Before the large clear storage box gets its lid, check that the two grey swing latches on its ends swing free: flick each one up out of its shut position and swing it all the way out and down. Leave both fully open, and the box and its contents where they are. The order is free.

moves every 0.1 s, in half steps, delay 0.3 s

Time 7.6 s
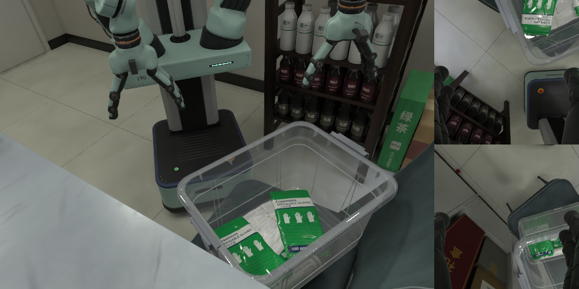C541 R444615427500600500598500520153t500408677i515590678m485590678e388508485 L576614447500600500402500480152t500592677i515409678m485409678e554508525

hold
R513504486498498500500 L496506489500498500500
R534514465492492497500 L491514472500492500500
R554522444489488496500 L485522455500488500500
R568526434487486494500 L481526446500486500500
R573528429485484493500 L480528440500484500500
R574528425485484493500 L478530439500484500500
R574528425483484493500 L480530440498484500500
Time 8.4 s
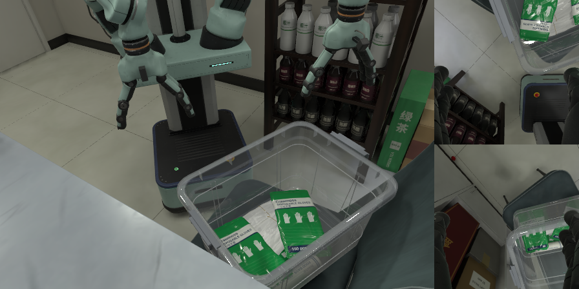C541 R455619417503600494596499527153t500408677i515590678m485590678e394514478 L573618438500600500404500473152t500592677i515409678m485409678e553513517

R574528425483484493500 L480530440498484500500
R574528425483484493500 L478528439498484500500
R574528423483484493500 L478530439500484500500
R574528425483484493500 L480528440500484500500
R574528425483484493500 L480528440498484500500
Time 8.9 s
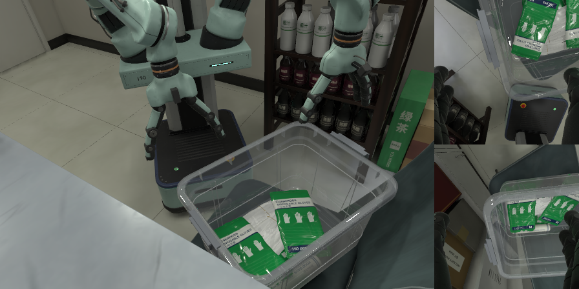C541 R475627397510598482591498541153t500408677i515590678m485590678e407527467 L568626422500600500409500458152t500592677i515409678m485409678e549523502

R566526434483486493500 L480526448498486500500
R551520448487488494500 L485522459498490498500
R532510467491492494500 L490512474498494498500
R515502484
R503498496
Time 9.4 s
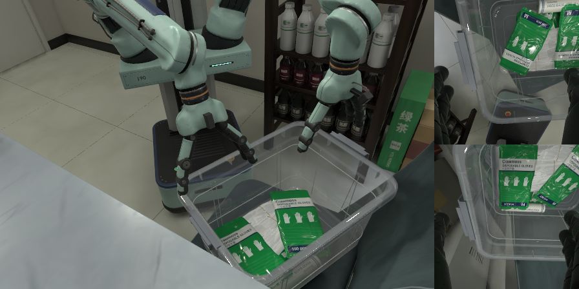C541 R493634379518594472585500553153t500408677i515590678m485590678e420542459 L563633407500600500415500447152t500592677i515409678m485409678e544536490

hold
hold
hold
R522518490 L484518487
R544538477500502500500 L470536475
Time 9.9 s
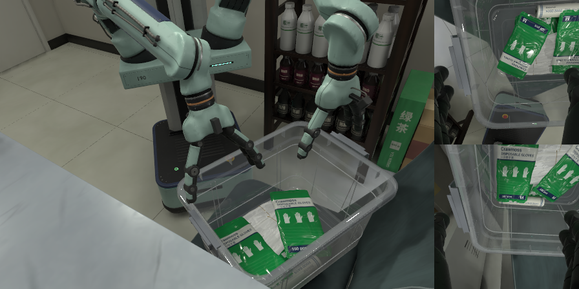C541 R495634377520593470584500555153t500408677i515590678m485590678e421544458 L562634406500600500416500446152t500592677i515409678m485409678e544536489

R551556474 L469552479
R539556476 L479554490
R523546486 L488548500
R510536490 L496538501
R496518489 L507520505
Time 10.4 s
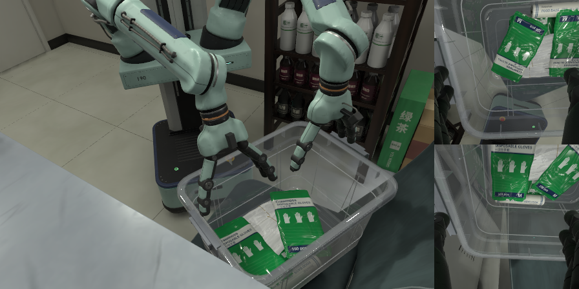C541 R504644372519594471584500554153t500408677i515590678m485590678e431557456 L557643402501600500416501446152t500592677i515409678m485409678e541542484

R484506489 L516504511
R478500486 L522498514
R472500483 L526500517
R464504476t500495498 L533504520e528494515
R460510473t500494497 L540510525i500496498m500496498e532496516
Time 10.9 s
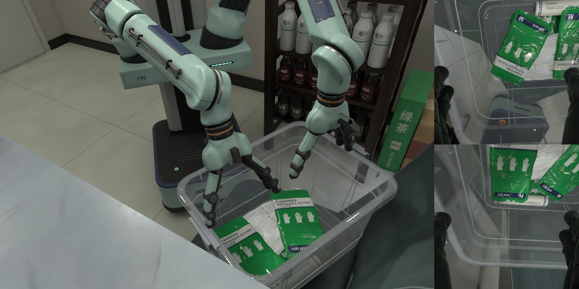C541 R503649370520593470584500554153t500412678i515590678m485590678e432561455 L559648404500600500416500446152t500592677i515411679m485411679e543543484

R469514481t500498499 L537514522500500502500
R468520482 L529520519i500499500m500499500
R474530483t500501501 L522530514
R484536489 L516536511
R492538497 L509538506
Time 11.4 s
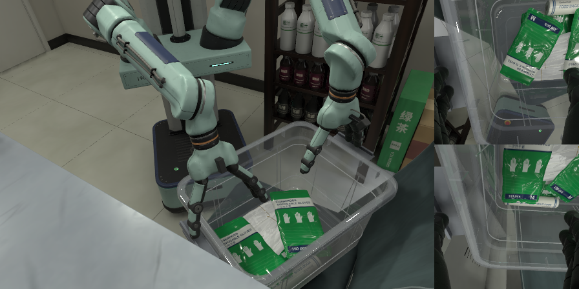C541 R494652364519593470584500554153t500407676i515590678m485590678e427564452 L567651410500600500416500446152t500592677i515409678m485409678e549543487

R500538500 L500538500
R506534503 L494534497
R507528505 L493528495
R507520505 L492522497
R506516503 L494516497i500501500m500501500
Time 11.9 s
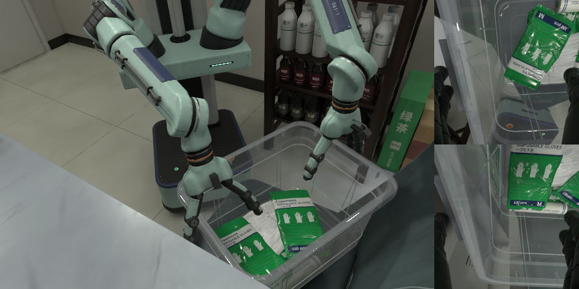C541 R492662363519593470584500554153t500408677i515590678m485590678e427570451 L569661411500600500416500446152t500592677i515409678m485409678e551547486

Rt500501500 Li500503501
L496504497m500504501
Rt500503501 Li500505502m500505502
Rt500504501 Li500506502m500506502
R500500500 L498500500
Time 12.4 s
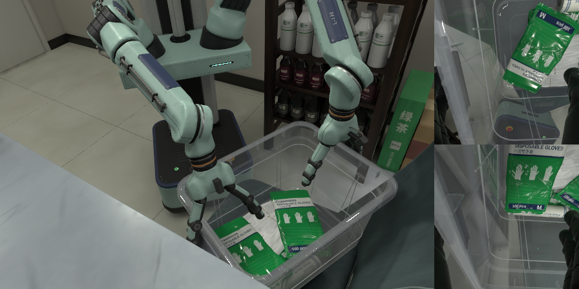C541 R493665363519593470584500554153t500406676i515590678m485590678e428572451 L568664410501600500416501446152t500592677i515406677m485406677e550549484

R492494497t500504502 L503494505i500507502m500507503
R487484492t500504502 L511484508i500506503
R485458491 L511458508i500505502
R491432494t500499500 L507432505i500501501m500501501
R497414504e486452508 L502416500i500498499m500498499
R500410514e484444509 L497410495i500497499m500497499
R493414527 L493412491
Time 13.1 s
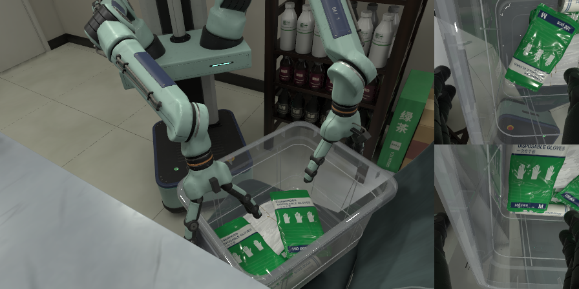C541 R491659362519593470584500554153t500410677i515590678m485590678e426567451 L570658411500600500416500446152t500592677i515413679m485413679e551544487

R487416542 L494418489
R483422550 L494424485
R484430546 L494430485
R489458529 L497456491
R496486510
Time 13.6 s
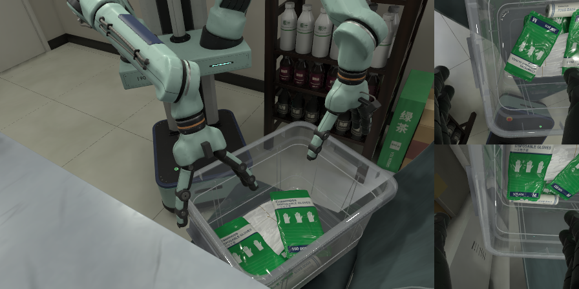C541 R489636369520593469584500554153t500408677i515590678m485590678e418547456 L569636409500600499416500446152t500592677i515410678m485410678e547536491

hold
L500502500
hold
hold
R500500500
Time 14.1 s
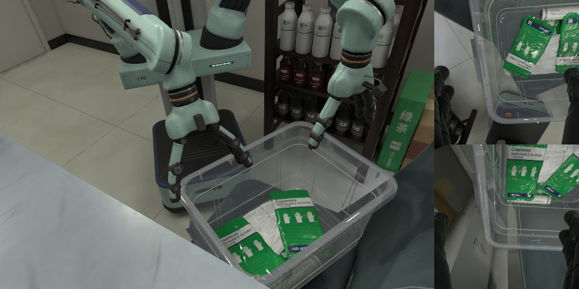C541 R487629373519593470584500554153t500408677i515590678m485590678e416541458 L569628408500600500416500446152t500592677i515410678m485410678e546535491

hold
hold
hold
hold
hold
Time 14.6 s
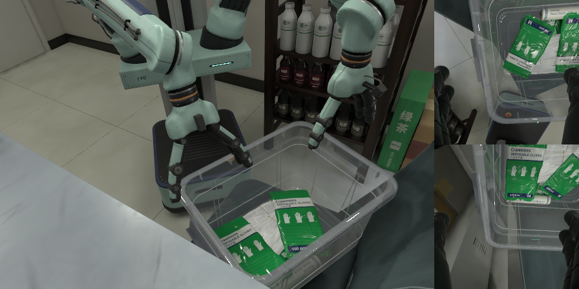C541 R487629374520593470584500554153t500408677i515590678m485590678e416541458 L569628408500600500416500446152t500592677i515410678m485410678e546535491

hold
hold
hold
hold
hold
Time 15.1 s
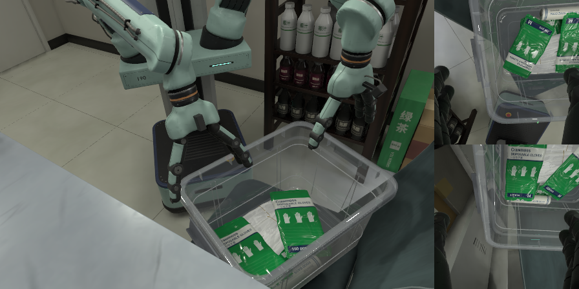C541 R487629373519593470584500554153t500408677i515590678m485590678e416541458 L569628408500600500416500446152t500592677i515410678m485410678e546535491

done
